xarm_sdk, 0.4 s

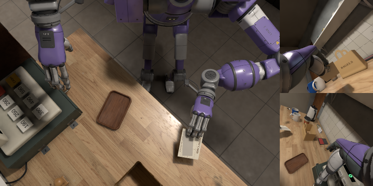R 433 -350 1225, 0 0 -100, 100 0 0, 96, tips 15 -12 123, 21 106 124, 4 106 125, -13 107 122. L 582 33 1009, 85 -30 -43, -41 15 -90, 0, tips 15 -40 124, 21 -52 125, 4 -51 125, -13 -48 121. Camera 712 -140 1804, -33 -1 -94, -1 100 0
right.set_servo_cartesian([433.1, -349.9, 1224.7, 180.0, 0.0, 90.0])
right.set_gripper_position(850)
right.move_thumb(14.9, -12.0, 123.1)
right.move_index(21.1, 105.6, 124.2)
right.move_middle(3.9, 106.3, 125.3)
right.move_ring(-12.6, 106.7, 121.6)
left.set_servo_cartesian([582.4, 33.0, 1009.2, -115.7, 0.5, -109.5])
left.set_gripper_position(0)
left.move_thumb(15.4, -39.8, 123.6)
left.move_index(21.1, -51.8, 124.6)
left.move_middle(4.2, -50.6, 124.5)
left.move_ring(-12.6, -48.2, 121.3)

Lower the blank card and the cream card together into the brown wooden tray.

right.set_servo_cartesian([433.0, -349.9, 1224.5, 180.0, 0.0, 90.0])
left.set_servo_cartesian([524.5, -43.6, 1018.5, -118.3, 1.0, -113.3])
left.move_thumb(16.1, -51.2, 119.5)
left.move_index(20.5, -45.2, 121.8)
left.move_middle(4.7, -48.3, 122.8)
left.move_ring(-12.4, -47.1, 120.8)
